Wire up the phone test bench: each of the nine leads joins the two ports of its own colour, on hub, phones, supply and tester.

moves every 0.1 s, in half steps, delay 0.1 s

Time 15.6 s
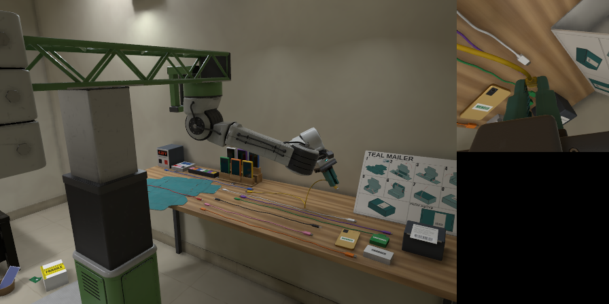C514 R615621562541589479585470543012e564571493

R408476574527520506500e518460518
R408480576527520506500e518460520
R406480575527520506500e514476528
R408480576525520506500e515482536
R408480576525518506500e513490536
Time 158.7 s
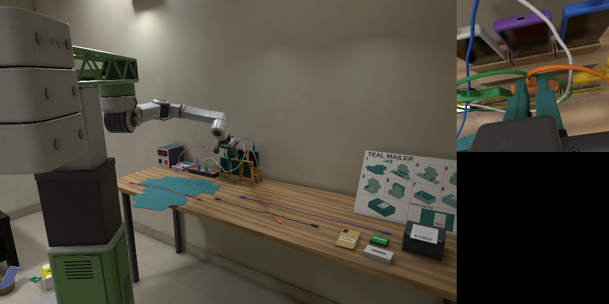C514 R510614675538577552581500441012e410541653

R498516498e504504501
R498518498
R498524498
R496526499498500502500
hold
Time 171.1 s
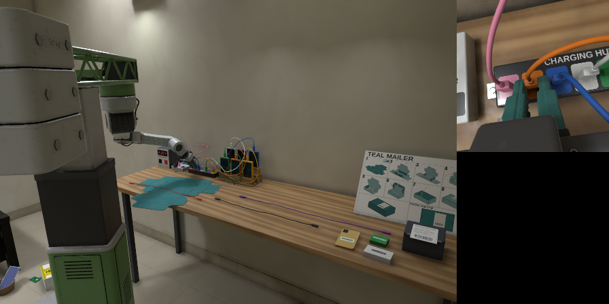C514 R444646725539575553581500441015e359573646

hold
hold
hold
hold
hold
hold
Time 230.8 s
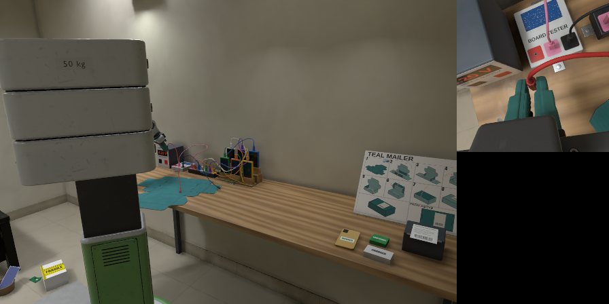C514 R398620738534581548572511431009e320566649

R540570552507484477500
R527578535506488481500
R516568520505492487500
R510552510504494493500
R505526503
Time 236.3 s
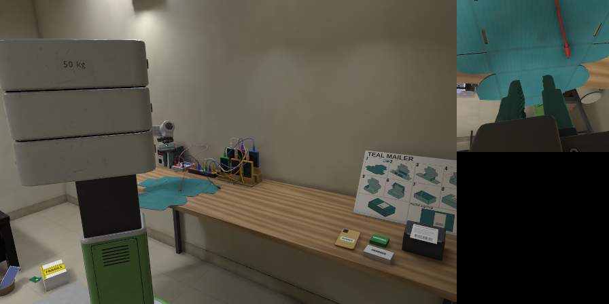C514 R415626665504587451599490491023e337569658

R564548442465488511500e565562502
R545564444467490509500e551568493
R527574451472490508500e536568485
R512566462480492506500e522554484
R506548475487496503500
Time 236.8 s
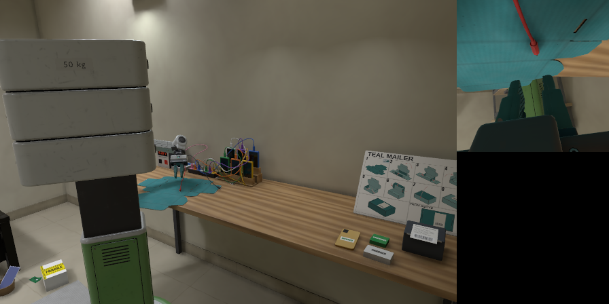C514 R429640651503569427600498503023e353585659

R500524490
R500508498
hold
hold
hold
R502512492
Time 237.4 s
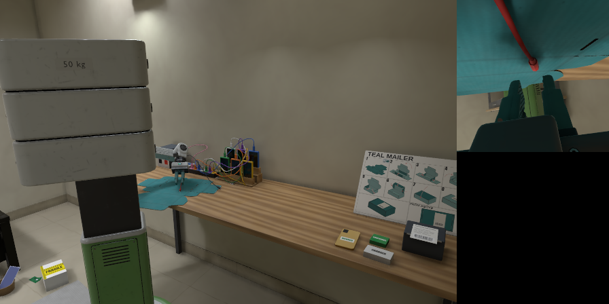C514 R430647647503564424600500504023e355590657

R503524484
R506528481
R505522485
R502512492
hold
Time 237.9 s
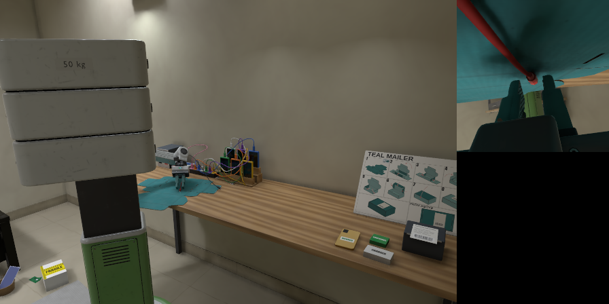C514 R431652644503564424600500504023e356593656

R500500498
hold
R500500500
R500504500
R500508500
R500510500
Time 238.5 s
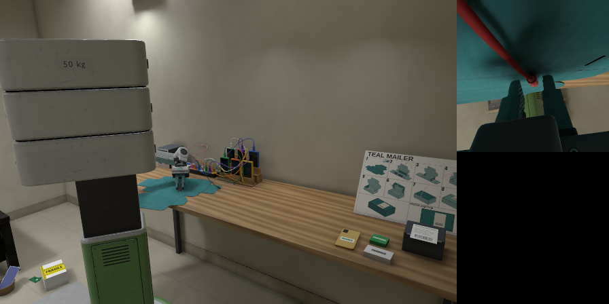C514 R431653644503565424600500504023e356594655

R500510500
R498500500
hold
hold
hold
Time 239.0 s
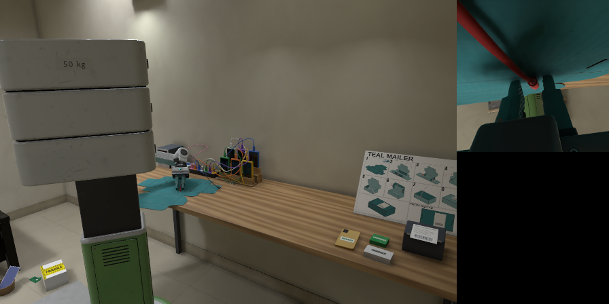C514 R431653644503564424600500504023e356594655

hold
hold
R500500500500500500476
hold
hold
hold
R498500500
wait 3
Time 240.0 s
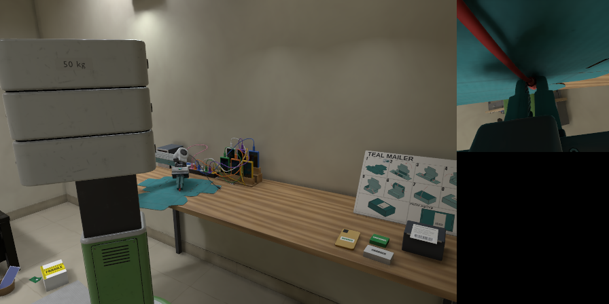C514 R430653644503564424600500504009e356594655

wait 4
R502500498
hold
hold
hold
R497476503500496500500
R492454508500490500500
R480446518500478500500
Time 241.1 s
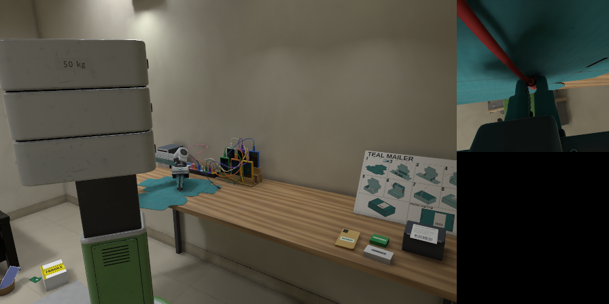C514 R431652644504564424600500506009e355594655

R470452526500470500500
R464454533498464500500e424486481
R464456535498462500500e425486477
R463460537500462500500e428488474
R465464537500462500500e433492471
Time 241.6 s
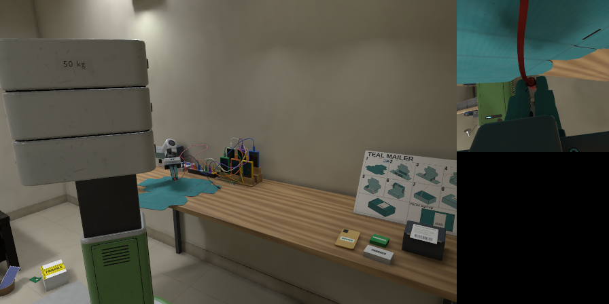C514 R423639651525564428595500532009e338590652

R464470541500462500500e439494470
R462474543500462500500e443494469
R463478547500462500500e450496468
R463484549500462500500e454498467
R462490551500462500500e458500468
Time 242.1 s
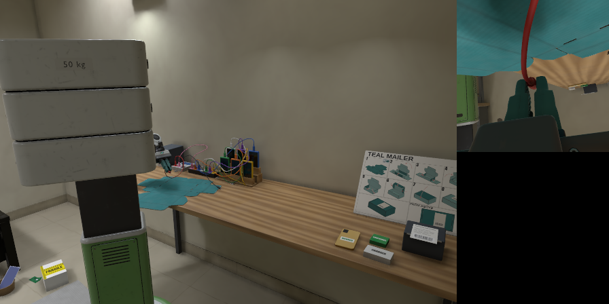C514 R413631662548565441578500563009e322588643

R461494555500462498500e462500469
R463496557500462498500
R463500557500462500500
R460502559500462500500
R460502561500462500500
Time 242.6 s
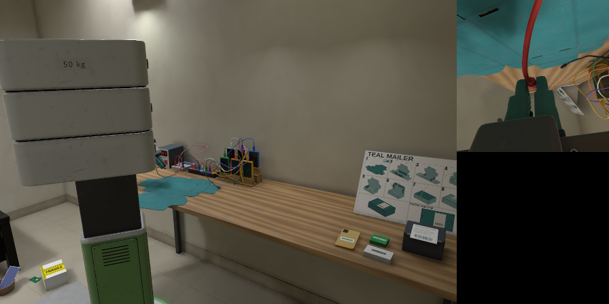C514 R403630677566564461551500586009e312588635

R460500561500462500500
R460500559500462500500e480498479
R458502558502462500500
R458502560502462500500
R458502560500462500500
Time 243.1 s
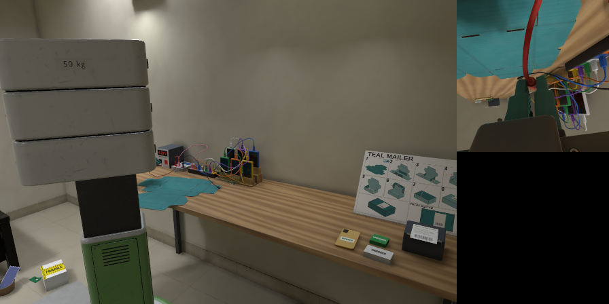C514 R392630693576564486518500598009e307589629

R460500561500462500500
R460502561500462500500e490498490
R464504562500462500500e491494494
R468508561500462502500
R476512562502462502500
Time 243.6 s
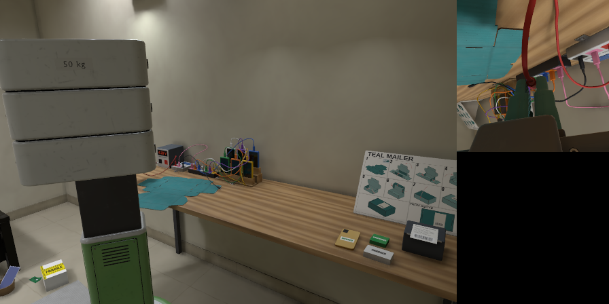C514 R381631709576564512484500599009e305590625

R482514564502462500500
R490518563500462500500
R498524563500462500500
R502526564502462500500e518498522
R506528565502462500500e519492527
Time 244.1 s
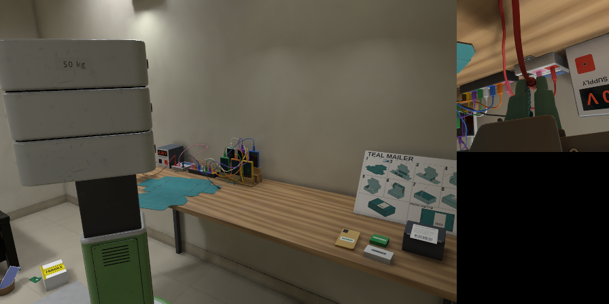C514 R377636726567564537451500587009e307591628

R508530565500462500500
R516528565500464500500
R521524564500466500500
R523516554500474500500
R522510542502482502500
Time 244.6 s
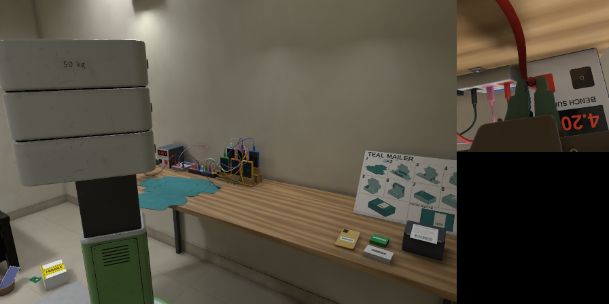C514 R380643744551564557425501566010e315589637

R514502521
R505500507500498500500
hold
R502500498500500500500
hold
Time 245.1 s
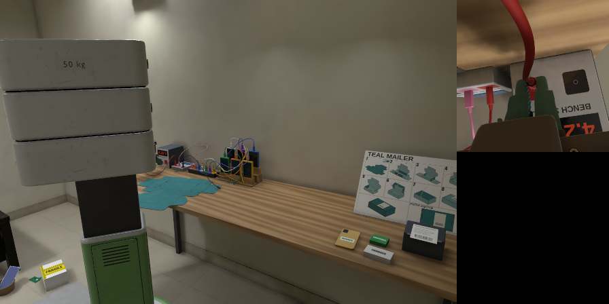C514 R382644749546564561420500560010e319587642

hold
R509498506
R517498514
R519500516
R513500515
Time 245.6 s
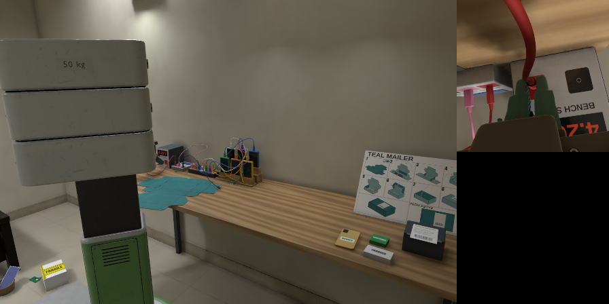C514 R384644751546564561420500560010e321587643

R513498513
R513498513
R515496514
R516496512
R512496509
